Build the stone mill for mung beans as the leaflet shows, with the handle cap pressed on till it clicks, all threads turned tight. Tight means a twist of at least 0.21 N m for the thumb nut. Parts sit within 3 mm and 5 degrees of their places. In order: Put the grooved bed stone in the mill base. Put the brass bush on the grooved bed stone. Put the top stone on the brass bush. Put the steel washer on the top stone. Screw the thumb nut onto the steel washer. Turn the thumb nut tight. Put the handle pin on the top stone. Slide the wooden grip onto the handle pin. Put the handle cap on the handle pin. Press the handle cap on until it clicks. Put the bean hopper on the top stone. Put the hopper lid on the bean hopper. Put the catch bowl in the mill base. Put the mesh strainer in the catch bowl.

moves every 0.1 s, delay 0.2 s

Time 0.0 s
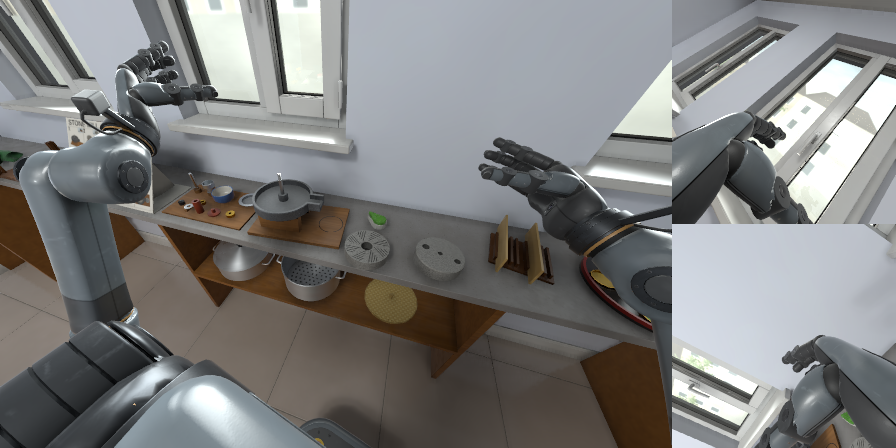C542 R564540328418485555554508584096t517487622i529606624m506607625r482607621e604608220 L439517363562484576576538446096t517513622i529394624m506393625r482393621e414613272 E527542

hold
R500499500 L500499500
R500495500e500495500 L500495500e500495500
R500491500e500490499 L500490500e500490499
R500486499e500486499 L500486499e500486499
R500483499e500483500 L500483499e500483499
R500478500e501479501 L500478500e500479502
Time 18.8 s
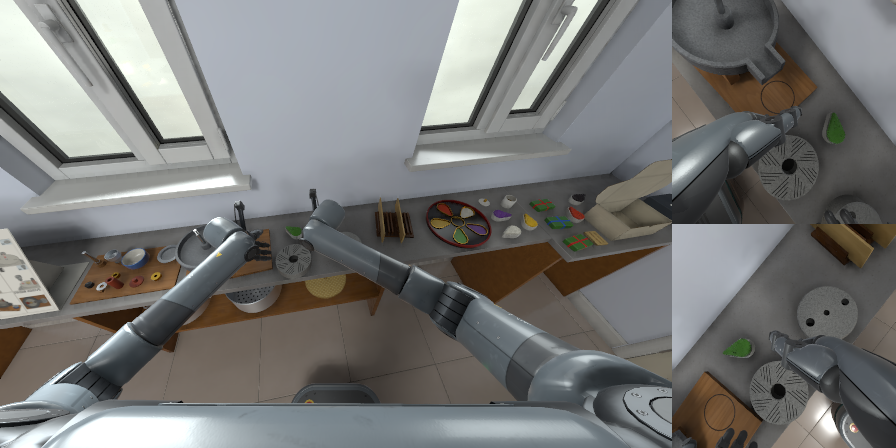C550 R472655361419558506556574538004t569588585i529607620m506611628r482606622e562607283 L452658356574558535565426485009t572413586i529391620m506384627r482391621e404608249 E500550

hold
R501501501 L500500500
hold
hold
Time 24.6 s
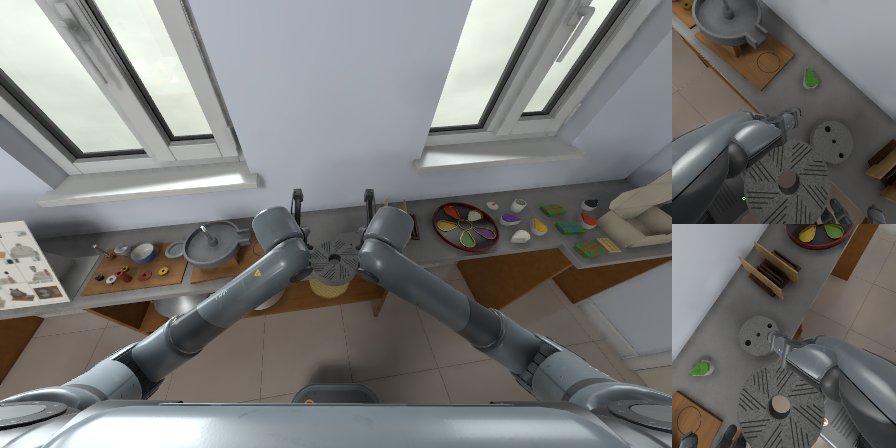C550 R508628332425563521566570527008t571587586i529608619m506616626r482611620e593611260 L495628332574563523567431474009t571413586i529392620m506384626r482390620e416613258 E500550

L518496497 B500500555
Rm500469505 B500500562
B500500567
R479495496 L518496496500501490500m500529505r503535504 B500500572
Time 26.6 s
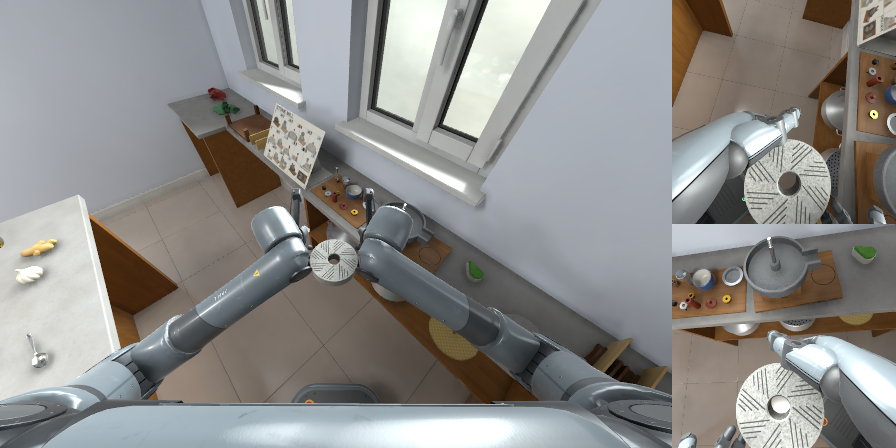C550 R508628332425563521566570527008t571587586i529608619m506615626r482610620e593611260 L495628332574563523567431474008t571413586i529392620m506385626r482390620e416613258 E500550

R482495497 L522496497
Lm500528505 B505500493
Rm500468505 B512500479
R481496498500499511500 B520499464
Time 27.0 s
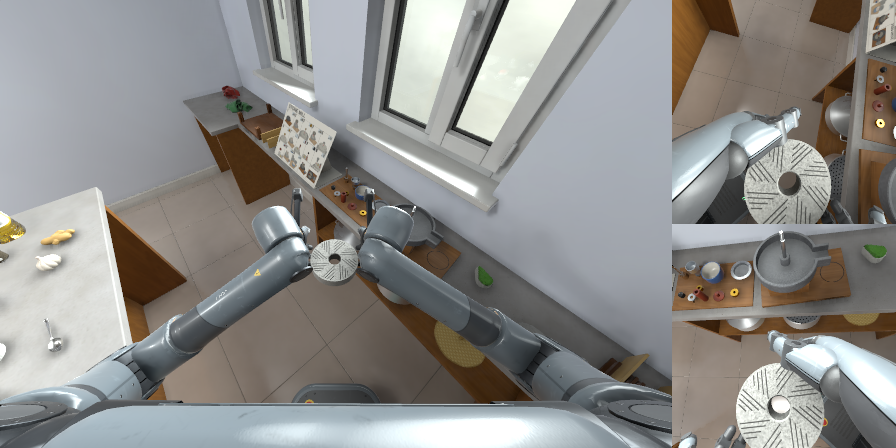C550 R509628333425563521566570527008t571587586i529608619m506615626r482610620e593611261 L495628332574563523567431474008t571413586i529392620m506385626r482391620e416613257 E500550

Lr503535504 B527499452
B533498444
R482496498500499510500 L522497499 B538498437
B541497431
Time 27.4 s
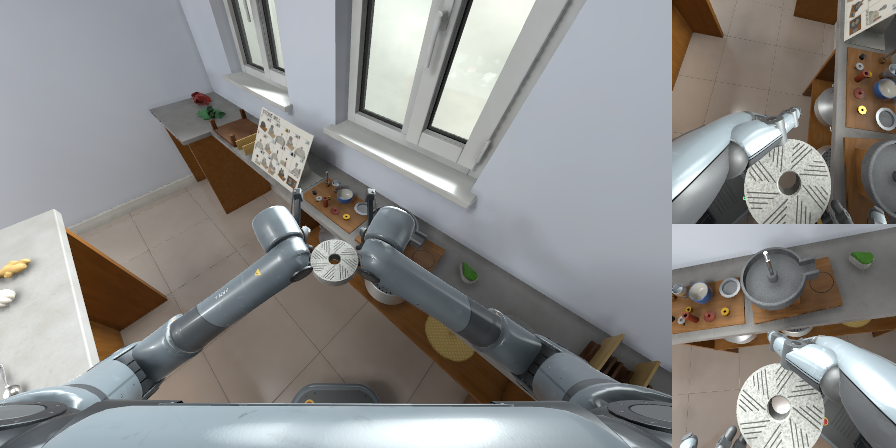C550 R509628333425562522566570527008t571587586i529608619m506615627r482610620e592611261 L495628332574563523567431475009t571413586i529392620m506385626r482390620e415613254 E500550

R482495496 B544497427
B544497426
B543497428
Lm500529504 B541497431
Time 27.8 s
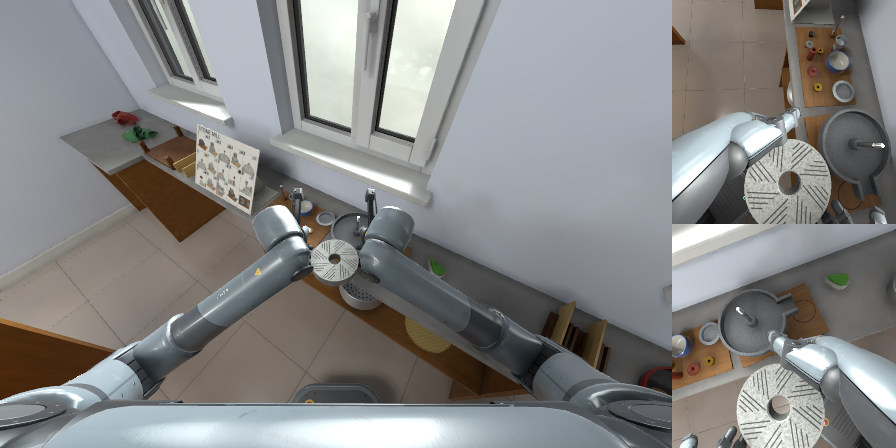C550 R509628333425563522566570527008t571587586i529608619m506615627r482610620e592611261 L495628332574563522567430475009t571413586i529392620m506385626r482390620e415613252 E500550

Rm500469505 B538497437
B533498447
Lr503535504 B527499458
R479495494 B519499470
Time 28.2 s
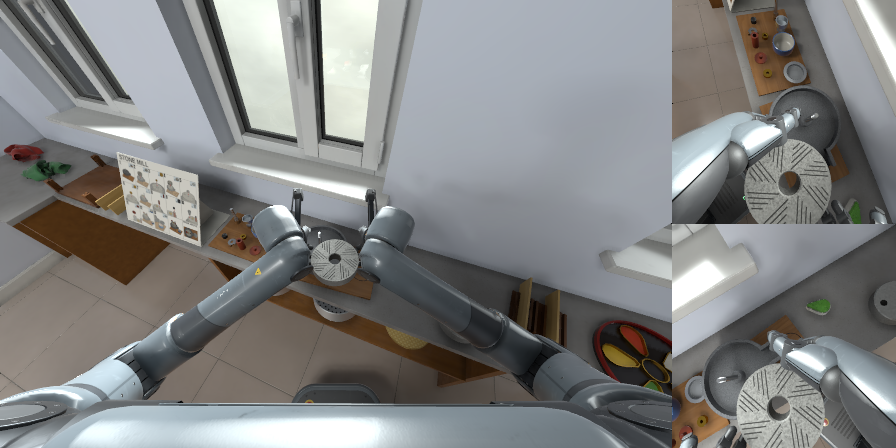C550 R509628332425563522566570526008t571587586i529608619m506615627r482610620e592611260 L495628332574563522567430475008t571413586i529392620m506385626r482391620e415613253 E500550

R478494494 B511499480
Rm500469504 L518495494
R478493493 Lm500528504
R478494494
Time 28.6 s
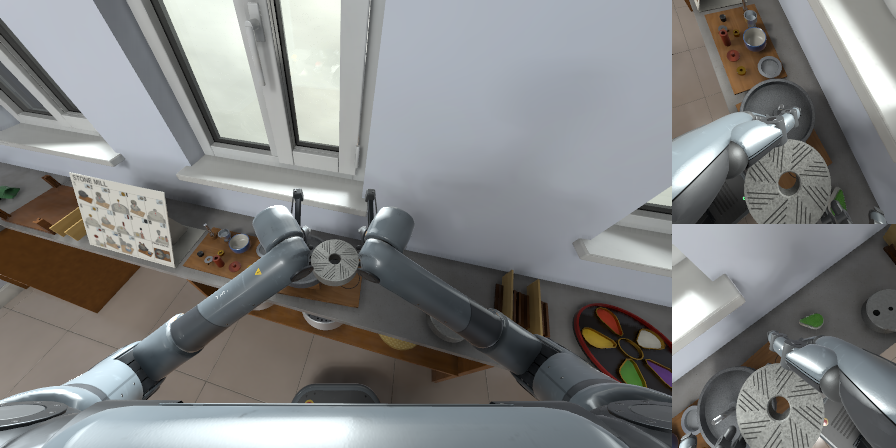C550 R509628332425563522566570526008t571587586i529608619m506615627r482610620e592611259 L495628332574564522567431475008t571413586i529392620m506385626r482391620e416613256 E500550

hold
hold
Lm500527505
hold
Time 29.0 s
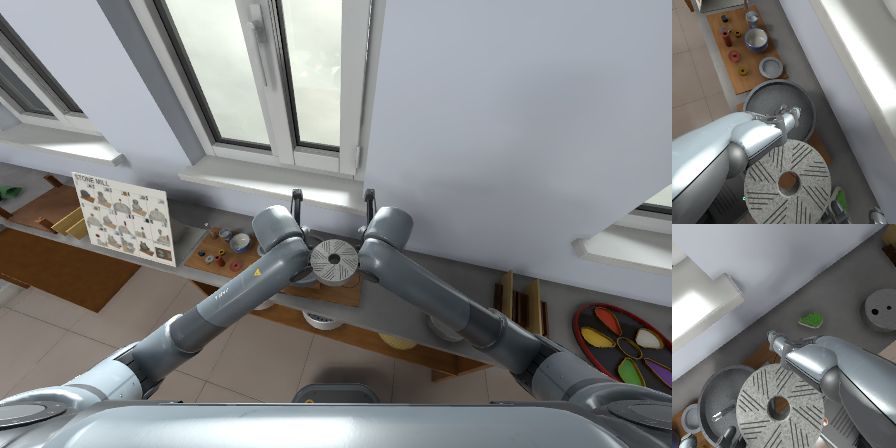C550 R509628333425563522566570526008t571587586i529608619m506615627r482610620e593611261 L495628332574563523567431474008t571413586i529392620m506385626r482391620e416613257 E500550

hold
hold
hold
B500500500
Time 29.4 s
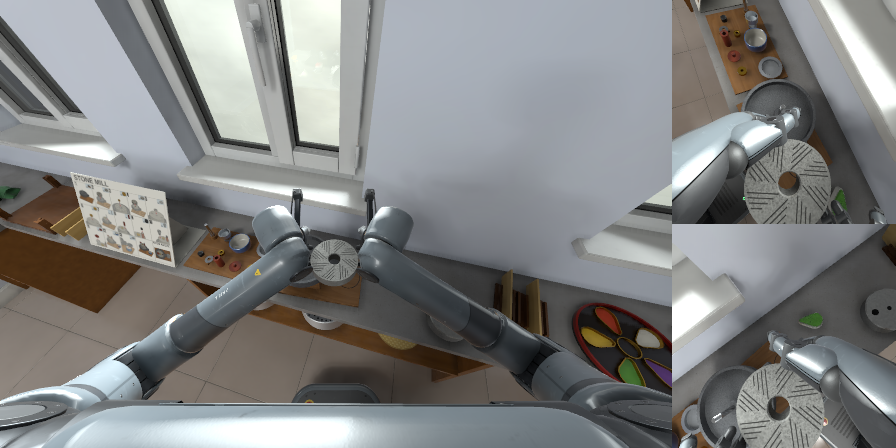C550 R509628333425563522566570526008t571587586i529608619m506615627r482610620e592611261 L495628332574563523567431474009t571413586i529392620m506385627r482391620e416613257 E500550

R478494497m500470504 L518495498
R473490499r503465504 L513491500
R467484503501498510500 L507485503
R459478508500497510500 L499479507
